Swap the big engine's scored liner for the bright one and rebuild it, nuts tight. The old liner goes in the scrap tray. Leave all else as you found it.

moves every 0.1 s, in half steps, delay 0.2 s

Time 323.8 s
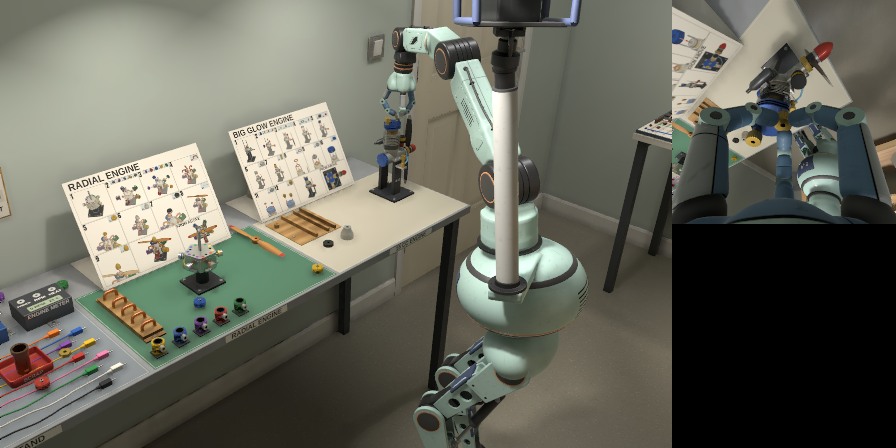C529 R553702800496600496580501440014t500485632i513507632m487508632e582630720

R498500499496560499500
R498500499497522500500
hold
hold
R498500499500498500500t500518485i477487479m524486476
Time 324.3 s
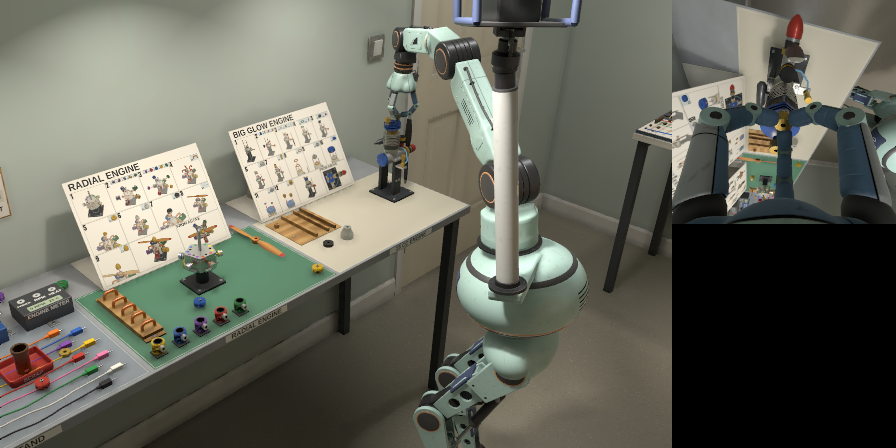C529 R553702800495600495544498410014t500485632i513507632m487508632e582630720

R498500499500494500500t500507495i491495494m510494493
R498500499500480503500t500499500i501500500m499500500
R498500499500464503500t500497500i502502500m498502500
R500500500503436503500t500495500i504503500m496503500
R500500500505410504500t500494500i506504500m494503500
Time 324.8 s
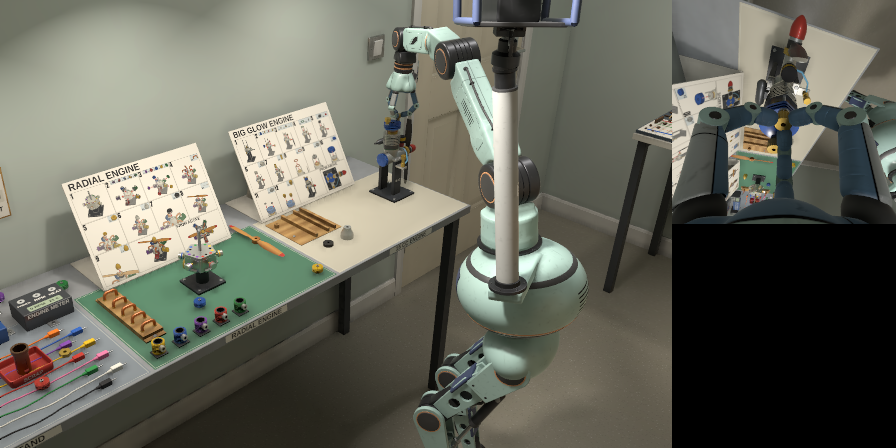C529 R553702800495600495556499417017t500483632i514508632m486509633e582630720

R500500500506398505500m496502500
R500500500506398505500t500498500i503501500
R500500500505396504500
R500500500505396504500t500501500
R500502500506394505500m500499500
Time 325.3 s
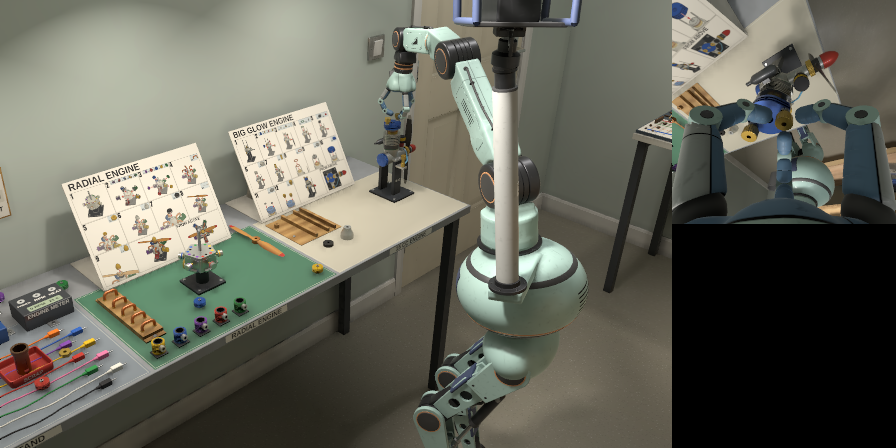C529 R553702800495600495600505493029t500477632i520511632m481512633e582630720

R500500500506396505500
R500500500505398504500
R500500500505398504500
R502500501505398504500
R502500501506396505500
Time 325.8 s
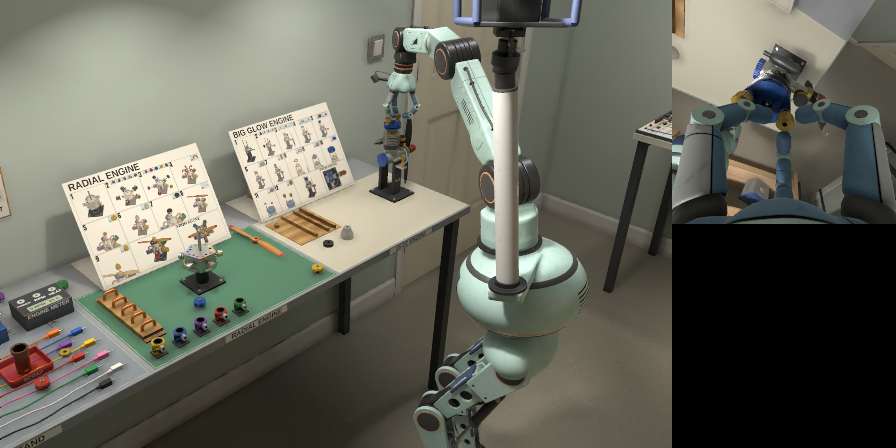C529 R553702800495600495561507579028t500478632i520511632m481511633e582630720

R500500500506396505500
R500500500506396502500
R500500500506398502500
R500500500505396504500
R500500500505396504500
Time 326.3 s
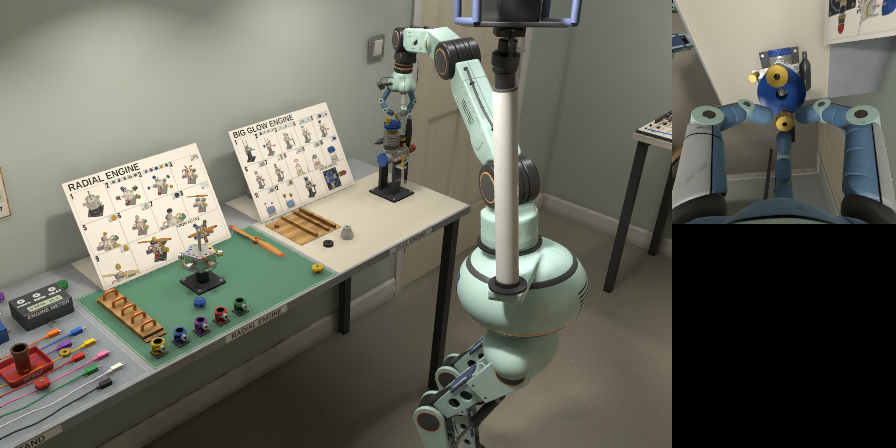C529 R553702800495600495469503595028t500478632i520511632m481511633e582630720

R500500500505396504500
R498500499505396504500
R500500500506396505500
R500500500506398505500
R500500500505396504500
